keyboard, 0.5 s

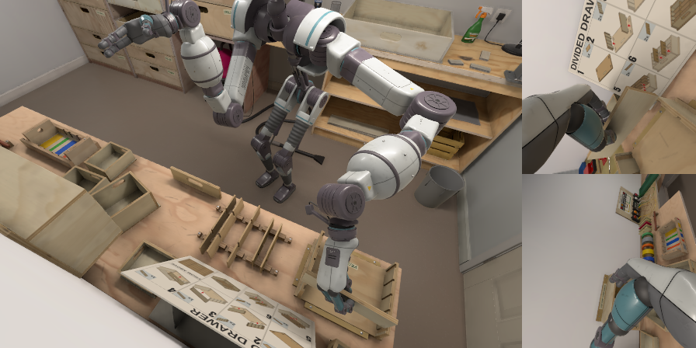R -377 311 742, -3 -7 -100, -95 32 1, 119, tips 21 -14 152, 30 130 154, 6 130 155. L 231 672 161, 49 83 -29, 50 0 86, 6, tips 22 -45 153, 30 -71 154, 6 -71 154. Base. Camera 849, 2 77 64, 100 -3 0

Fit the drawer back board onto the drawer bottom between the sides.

L> d12 f15 s10 q3 x6
